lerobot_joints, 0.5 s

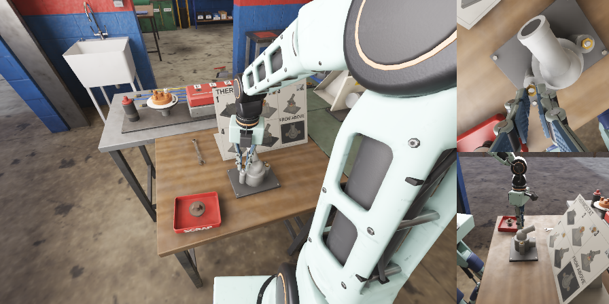R joints 9 11 22 117 -5 53 24, 418 73 979, 0 0 -100, -14 -99 0, 12. Torso joints 320. Base. Camera 1 133 1459, 71 -1 -71, -2 -100 0
{"j1.pos": 9.2, "j2.pos": 10.7, "j3.pos": 22.0, "j4.pos": 117.1, "j5.pos": -5.2, "j6.pos": 53.3, "j7.pos": 23.6, "grip.pos": 9, "t1.pos": 320.0, "forward.pos": 0.0, "left.pos": 0.0, "turn_left.pos": 0.0}

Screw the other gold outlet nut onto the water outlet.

{"j1.pos": 11.4, "j2.pos": 12.8, "j3.pos": 24.7, "j4.pos": 118.7, "j5.pos": -7.2, "j6.pos": 50.1, "j7.pos": 25.4, "grip.pos": 5, "t1.pos": 320.4, "forward.pos": 0.0, "left.pos": 0.0, "turn_left.pos": 0.0}
